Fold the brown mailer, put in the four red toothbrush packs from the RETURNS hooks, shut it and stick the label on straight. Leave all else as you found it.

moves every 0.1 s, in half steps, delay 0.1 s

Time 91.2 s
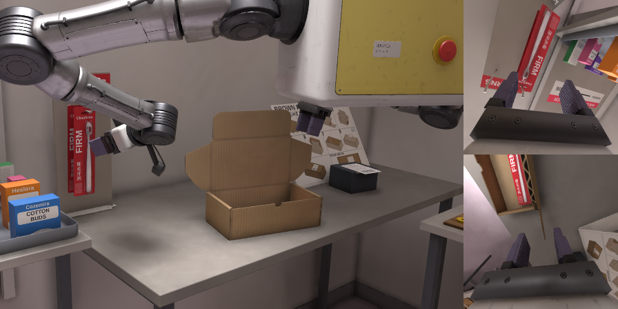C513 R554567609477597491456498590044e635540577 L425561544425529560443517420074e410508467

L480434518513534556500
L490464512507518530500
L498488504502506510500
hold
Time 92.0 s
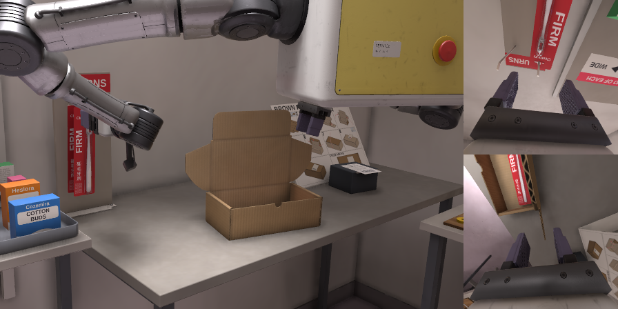C513 R553568609477597491456498590044e635540577 L421550547434500575425500434074e409504460

L469526539
L463530545e501506536
L459530547500500500497
L457522549
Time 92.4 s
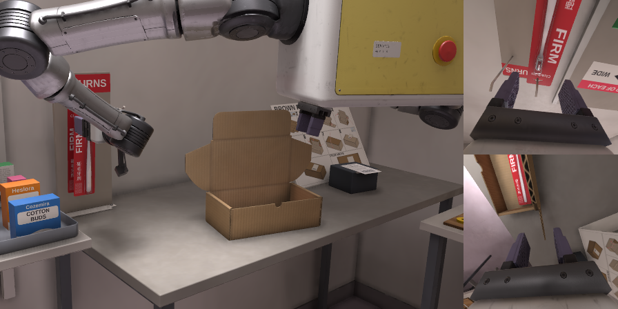C513 R553568609477597491456498590044e635540577 L414556556434500575425500434068e409506466

L457514551500500500497
L457506551
L463500543
L473498531
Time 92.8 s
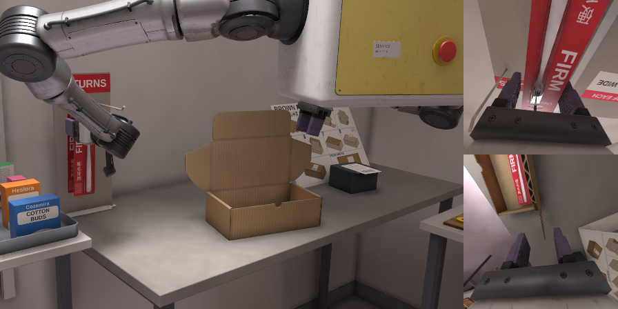C513 R553567610477597491456498590044e635540577 L404558567434499575425500434065e410508473

L486500514
hold
L500500500
L500500500500500500497
